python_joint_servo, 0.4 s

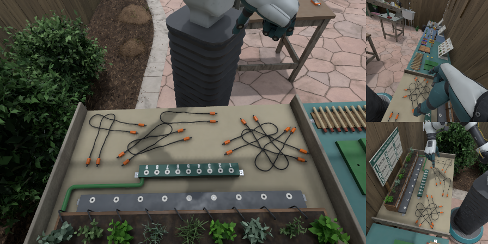R joints 10 124 100 158 -66 -21, 368 -367 516, -17 32 -93, 86 50 2, 70, tips 15 -11 123, 16 104 124, 6 44 74, -10 40 66, -21 39 60. Torso joints 454. Base. Camera 500 -787 758, -39 41 -83, 77 64 -4
arm.servo_j([0.182, 2.164, 1.746, 2.750, -1.158, -0.359])
arm.gripper.move(0.070)
arm.move_thumb(0.015, -0.011, 0.123)
arm.move_index(0.016, 0.104, 0.124)
arm.move_middle(0.006, 0.044, 0.074)
arm.move_ring(-0.010, 0.040, 0.066)
arm.move_little(-0.021, 0.039, 0.060)
torso.move(0.454)
base.move(0.000, 0.000, 0.000)

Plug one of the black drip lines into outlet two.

arm.servo_j([0.203, 1.931, 1.835, 2.599, -1.146, -0.337])
arm.gripper.move(0.038)
arm.move_thumb(0.015, 0.011, 0.124)
arm.move_index(0.016, 0.080, 0.125)
